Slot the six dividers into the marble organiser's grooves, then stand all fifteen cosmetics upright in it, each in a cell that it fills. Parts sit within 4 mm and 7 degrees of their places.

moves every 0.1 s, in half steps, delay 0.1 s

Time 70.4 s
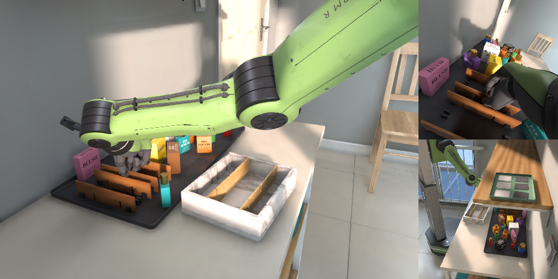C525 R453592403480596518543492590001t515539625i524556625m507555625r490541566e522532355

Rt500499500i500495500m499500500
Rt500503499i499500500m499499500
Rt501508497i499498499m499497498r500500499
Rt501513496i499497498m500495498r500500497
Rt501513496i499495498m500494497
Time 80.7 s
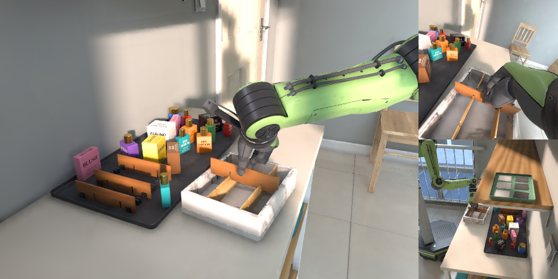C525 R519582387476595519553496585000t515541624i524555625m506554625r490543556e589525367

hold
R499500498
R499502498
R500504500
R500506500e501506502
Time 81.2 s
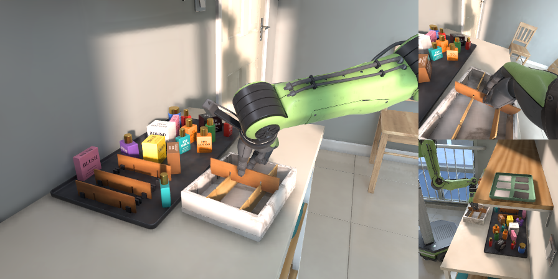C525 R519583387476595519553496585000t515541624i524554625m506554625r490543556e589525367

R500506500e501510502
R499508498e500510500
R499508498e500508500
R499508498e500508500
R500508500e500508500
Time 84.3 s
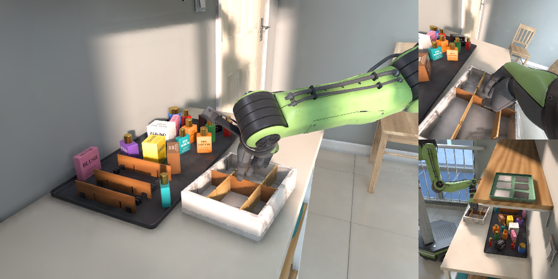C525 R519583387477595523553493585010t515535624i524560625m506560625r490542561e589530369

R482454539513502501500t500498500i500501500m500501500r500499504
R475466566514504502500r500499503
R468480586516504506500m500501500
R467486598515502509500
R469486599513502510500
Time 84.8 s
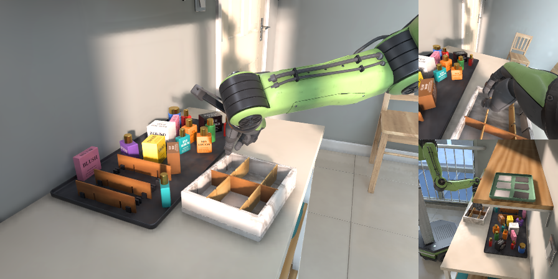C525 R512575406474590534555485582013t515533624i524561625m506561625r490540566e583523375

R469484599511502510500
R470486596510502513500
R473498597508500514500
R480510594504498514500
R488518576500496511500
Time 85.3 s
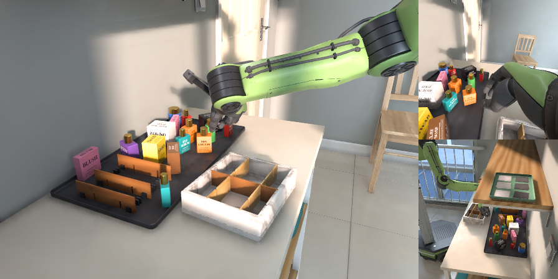C525 R505574432465584540557485581013t515533624i524561625m506561625r490540566e577518379

R495520553499496507500
R499514527500498504500
hold
hold
hold
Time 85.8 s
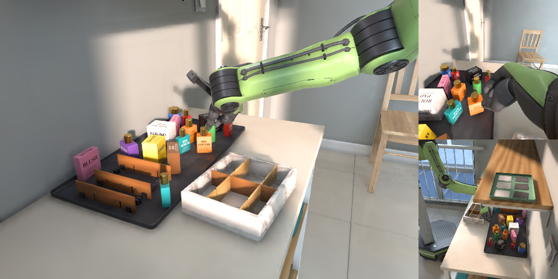C525 R504576439461583539557488582013t515533624i524561625m506561625r490540566e575517378

B501500501
B510500507
B525500519
B540501532
R487502495 B548502539
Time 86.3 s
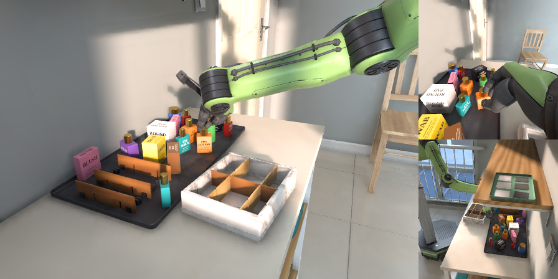C525 R488576431459583537553488584013t515533624i524561625m506561625r490540566e562517374

B547502538
B538501529
B521500515
R512498503
hold
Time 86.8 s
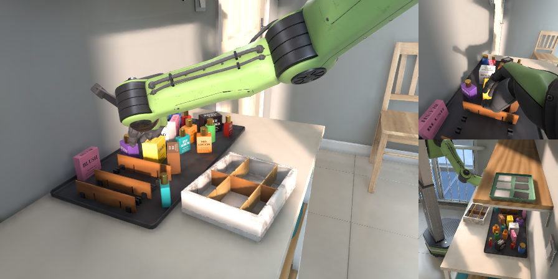C525 R458577415457583534545487588013t515533624i524561625m506561625r490540566e538517365

hold
hold
hold
R497500499
hold
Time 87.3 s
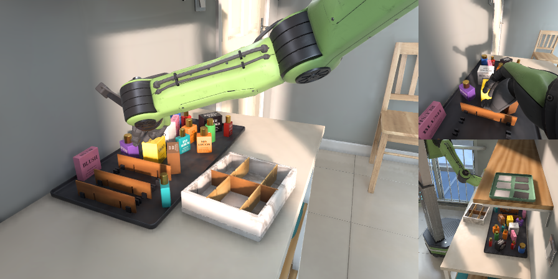C525 R459577415456583534545488588013t515533624i524561625m506561625r490540566e538517366

hold
hold
R499500498500500500500
R500494500
R500480500e500482500
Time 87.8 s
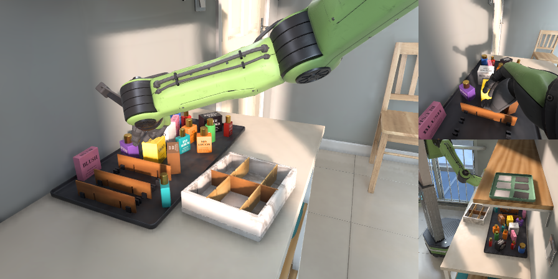C525 R459576415456583534545488588013t515533624i524561625m506561625r490540566e538517366

R500464500e500464500
R502460499e500458500
R504470498e502468499
R502484499
hold
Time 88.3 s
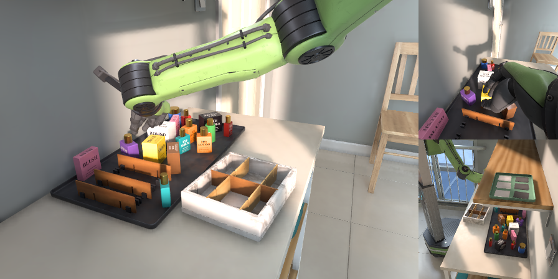C525 R459568415456583534545488588013t515533624i524561625m506561625r490540566e538509366

hold
R498500501
hold
R500504500
R501528502495498502500
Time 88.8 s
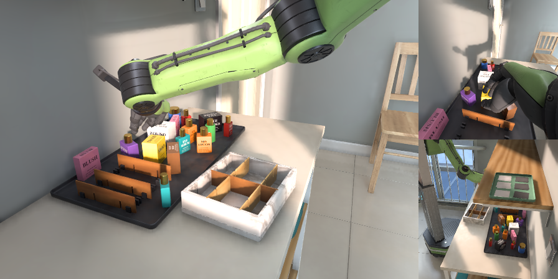C525 R459569415456583534545488588013t515533624i524561625m506561625r490540566e538510365

R501554506490498502500
R502568505486496504500
R502568504486496504500
R502560499488498503500
R502550499489500500500
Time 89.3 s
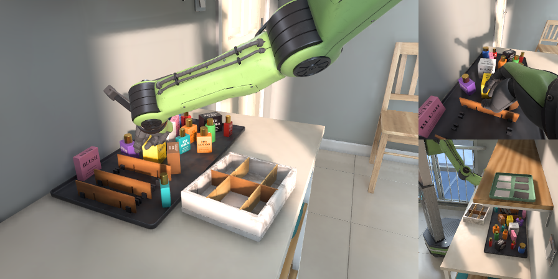C525 R459585416453585523543499590013t515533624i524561625m506561625r490540566e535514359

R502538499491500500500
R501528502494500501500t500504500i500497500m500496500
R500520500496500500500t500505500i500496500m500495500
R500514500t500505500i500496500m500495500
R502508499498500501500t500505500i500495500m500494500
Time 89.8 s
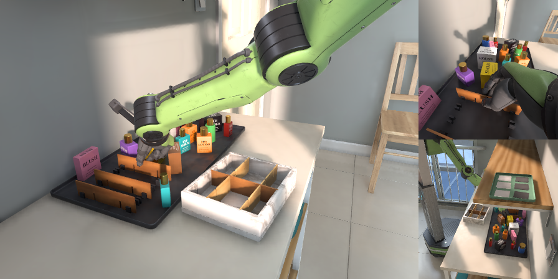C525 R459592416453586518543504590005t515537624i524557625m506556626r490540566e530515355

Rt500504500i500496500m500495500
Rt500504500i500495500m500495500
Rt500502499i500499500m500498499
Rt501507498i499498499m500497498r500500499
Rt501512495i499497498m499495496r500500497
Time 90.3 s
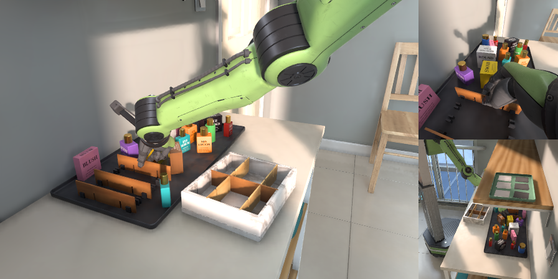C525 R460593416453586518543505590000t515538625i524554626m507553626r490540565e530515355

Rt501512496i499496498m499494497
Rt501512496i499495498m499493497r500500497
R500498500r500500497
R500492500502500499500
R499484498504500498500r500500497
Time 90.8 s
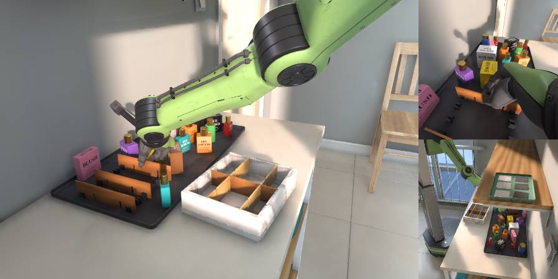C525 R460592416453586519543504590000t515540624i524554625m506553626r490540561e530515355

R499476498506500499500
R499470498506500499500r500501497
R499460498509500500500
R500450496511500500500
R500446496511500500500r500501499
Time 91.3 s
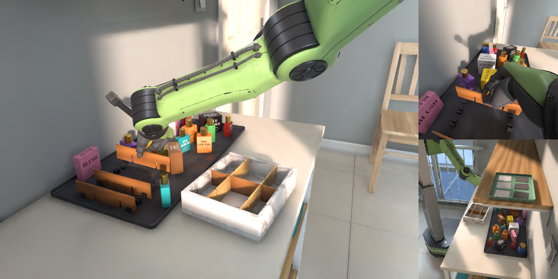C525 R460583416453585525543498590000t515540624i524554625m506553626r490541557e536514360

R499444494511500500500
R499446494511500500500
R500446491511500500500
R508448479511504500500
R519456463508508499500
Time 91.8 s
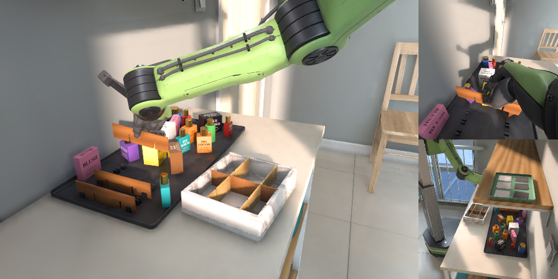C525 R460569413454582533544488589000t515540624i524554625m506553626r490542556e541509367

R532478444504514498500
R545498428499518498500
R553504417497520499500
R553498417496522500500
R554502419494522501500
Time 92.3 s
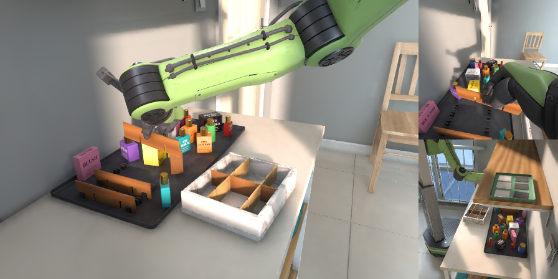C525 R472566396460582540557488581000t515540624i524554625m506553626r490542556e546512366

R551510423493520503500
R543524435491516504500
R530530454491512504500
R515522476
R505510491
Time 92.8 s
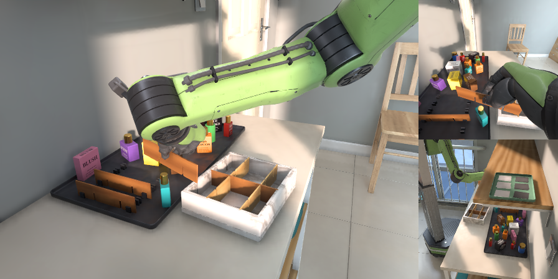C525 R481570381463584540567494574000t515540624i524554625m506553626r490542556e551518362

hold
hold
hold
hold
R499500498500500500500 B497500502
B488500508
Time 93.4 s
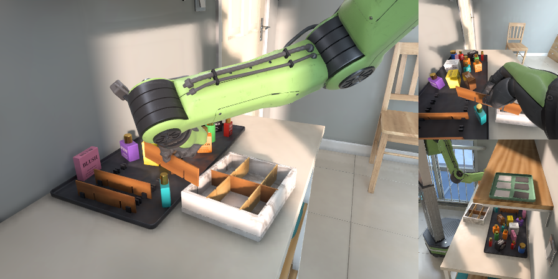C525 R481571381463584540567494574000t515540624i524554625m506553626r490542556e551518362

B475500517
B462499525
B451499532
B442498538
B437498542
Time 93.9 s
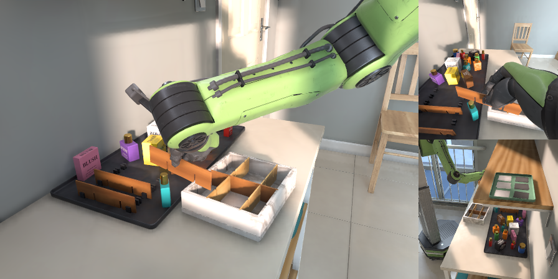C525 R490571376459584536559494581000t515540624i524554625m506553626r490542556e561519364

B434498545
R500500500 B436498545
R497500499 B438498545
B445498540
B454499532
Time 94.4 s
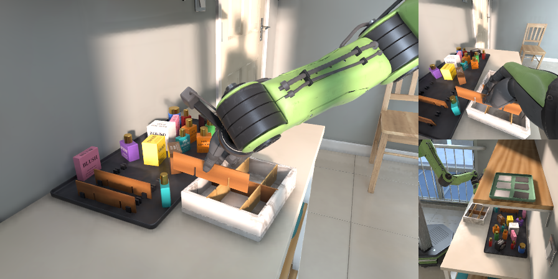C525 R504571371454584529545495589000t515540624i524554625m506553626r490542556e576519370

B466499524
R497502499 B479500516
hold
hold
hold
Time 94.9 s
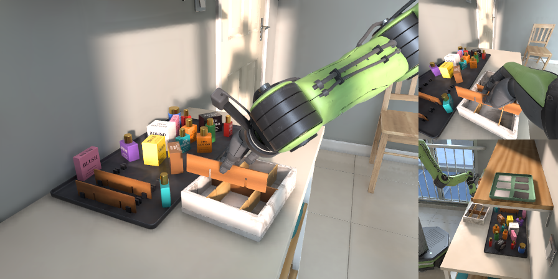C525 R509571370453584526541495591000t515540624i524554625m506553626r490542556e581518372

hold
hold
hold
hold
hold
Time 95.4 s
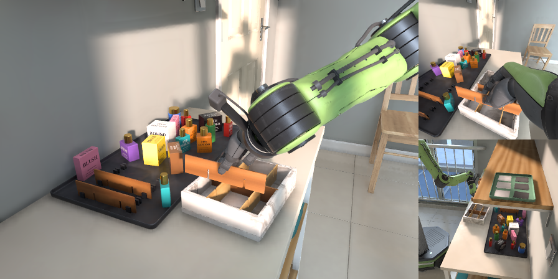C525 R508571369453584526541495591000t515540624i524554625m506553626r490542556e580519372

hold
hold
R503502501
R506512508502508499500
R510524517501514497500
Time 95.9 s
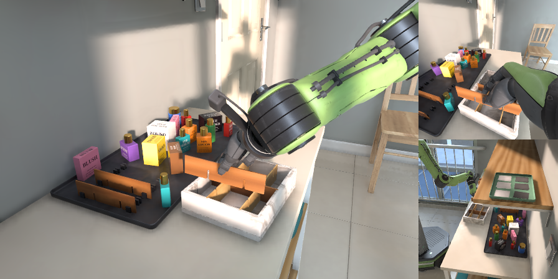C525 R509572370453584527543494590000t515540624i524554625m506553626r490542556e580519372

R512530523503518497500
R514530522503518497500
R510522513t500511496r500501499
R504514505500504500500
R500506500498500501500
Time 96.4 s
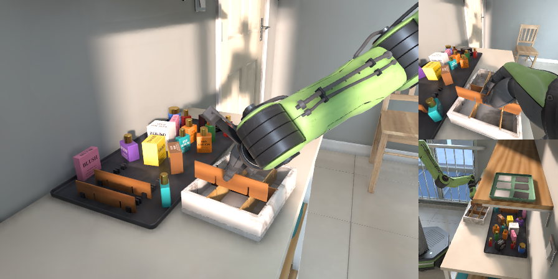C525 R512578375459585533552492585000t515540624i524554625m506553626r490543556e580521369

hold
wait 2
R500502500
R500504500500502500500
R502506499
R503504501
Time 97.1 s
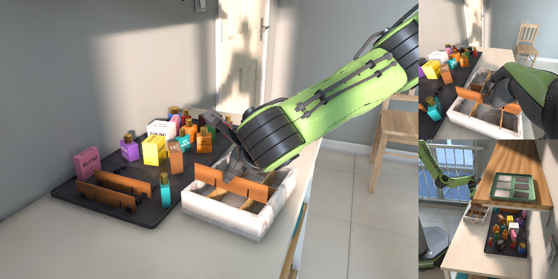C525 R511579375459585533553493585000t515540624i524554625m506553626r490543555e580522368

R500504500498500501500
R499504498
R499504498
hold
R502502499
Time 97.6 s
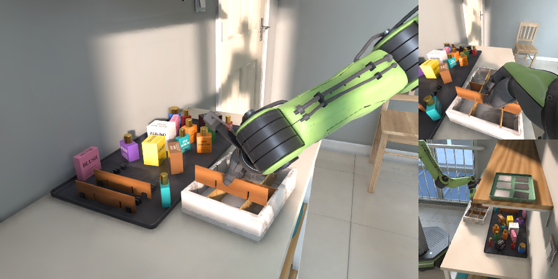C525 R511580375458585532553494585000t515540624i524554625m506553626r490543555e580522368

R504502498
hold
R502502499
R500504500
R499504498499500498500
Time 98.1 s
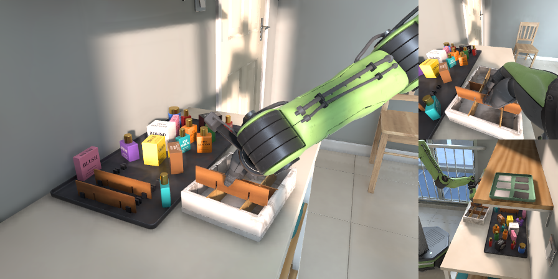C525 R512581374458585532553494585000t515540624i524554625m506553626r490543555e581522368

R499504498
R500504500499500498500
R500504500501500497500
R500502500500500496500
R497500499
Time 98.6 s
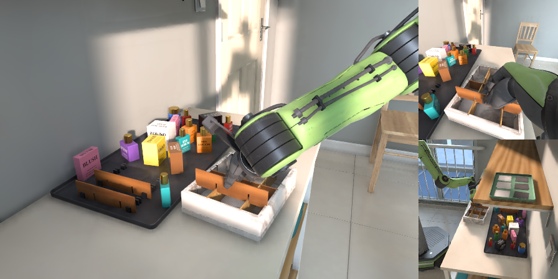C525 R512582374460586532553493585000t515540624i524554625m506553626r490543555e580522367

hold
R500500500
hold
hold
R500510500e501510502
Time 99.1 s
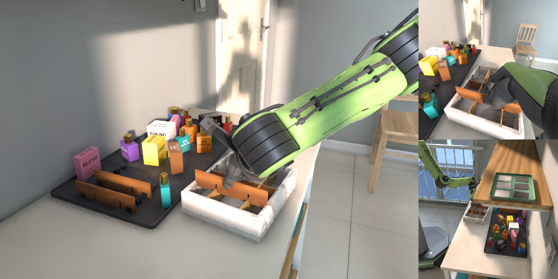C525 R511582374461587532553493585000t515540624i524554625m506553626r490543555e580523367

R500526500e501526502
R500538500e501538502
R499538498e500538500
R499526498e500526500
hold
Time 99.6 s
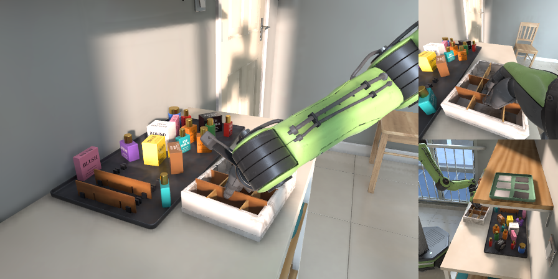C525 R511590375461587532553493585000t515540624i524554625m506553626r490543555e580531367

hold
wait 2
R500498500t500509497
Rt500504499i499498500m500497499
R500496500t500499500i500501500m500501500
Rt500498500i500502500m500502500
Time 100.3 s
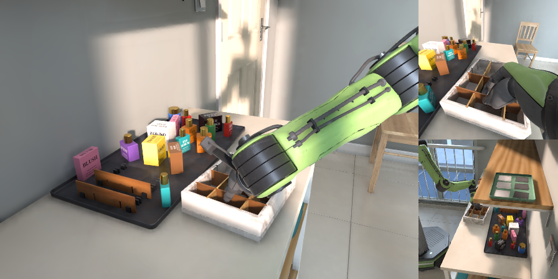C525 R511590375461586532553493585000t515539624i524554626m506553626r490543555e580530367

R500494500t500497500i500503500m500503500
R502492499501500502500t500496500i500504500m500504500
R502486499503500501500m500505500r500498504
R502478499m500504499r500497506
R499468498504500500500i500501500m500502499r500497507
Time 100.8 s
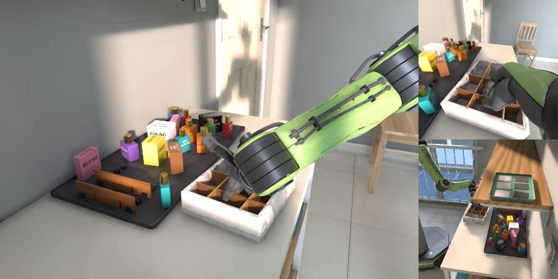C525 R511588374461586533553492585009t514535624i524559625m506559626r490542558e580530368

R497462499506498499500r500499506
R484456498505494498500r500500504
R465458496504490494500t500498500i500502500m500501500
R441472491497482488500r500500501
R427488489493478484500i500501500r500500501
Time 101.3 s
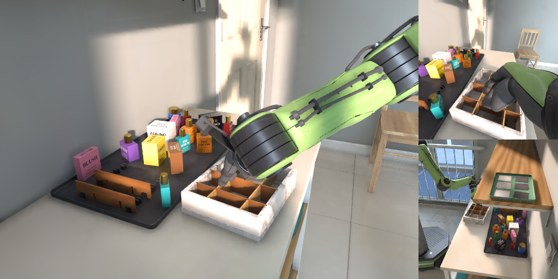C525 R506578374461586534548488587012t514534624i524560625m506561625r490540565e575526368

R424490486490476483500
R425486483490474483500
R425486483490474483500
R425492485488474483500
R439502490490478487500
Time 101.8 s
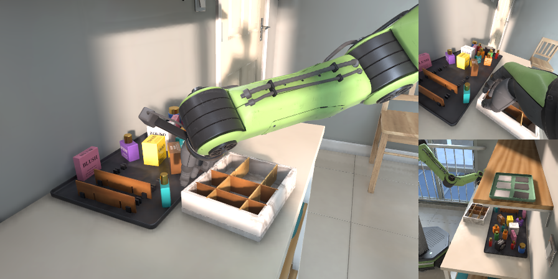C525 R487575369470594518525490596013t514533624i524561625m506561625r490540566e563524359

R454510494491482491500
R475508498
R493502499497496499500
hold
hold
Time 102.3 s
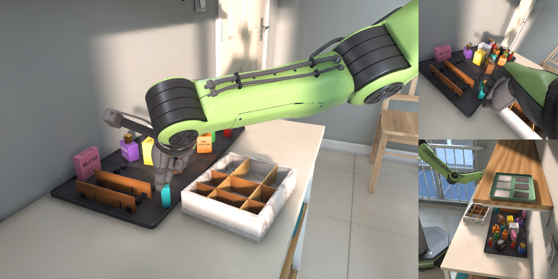C525 R479576368475596510514493599013t514533624i524561625m506561625r490540566e559523356

R500500500
B506500496
B517500490
B530499481
B541499471
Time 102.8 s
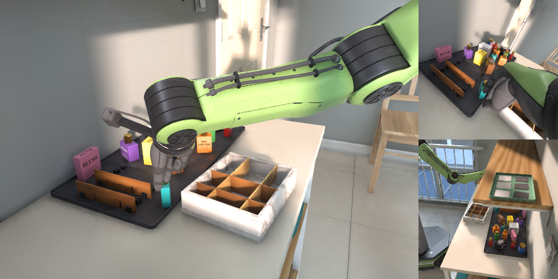C525 R477576367474596510515494599013t514533624i524561625m506561625r490540566e555523354

B550498465
R498502501 B558498462
R501500502 B564497459
B567497458
B568497458
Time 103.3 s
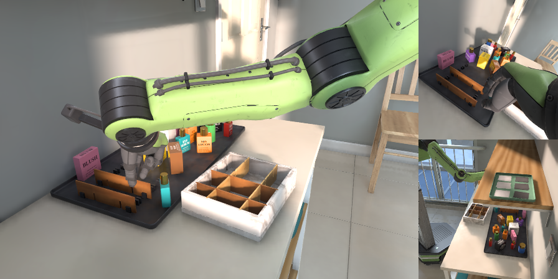C525 R463576374476596513528493596013t514533624i524561625m506561625r490540566e538523350

R500502500500500500500 B566497460
B561497462
B555497466
R503498501 B546498473
B536499481
